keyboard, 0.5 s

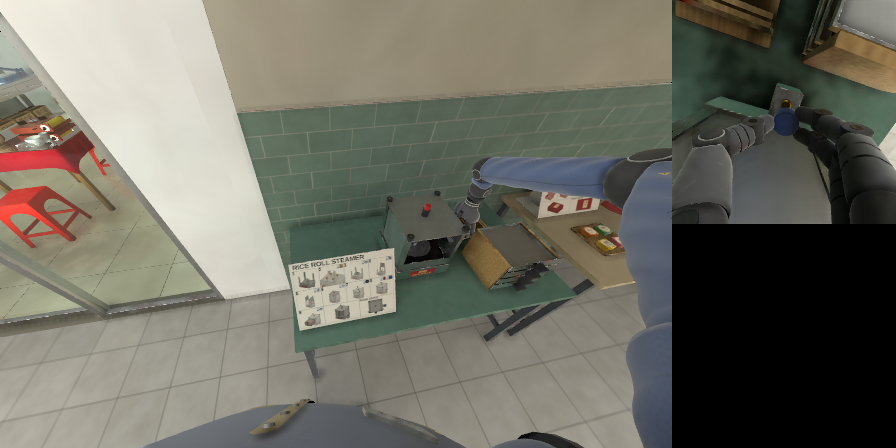R 574 808 729, -1 100 0, 41 0 -91, 24, tips 0 -24 176, 15 23 177, -15 23 178. Base. Camera 976, 0 72 70, 100 1 0

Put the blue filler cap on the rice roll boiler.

> f31 s1 q19 x15 thumb 0 7 -4 index 0 -6 -3 middle 0 -5 -2
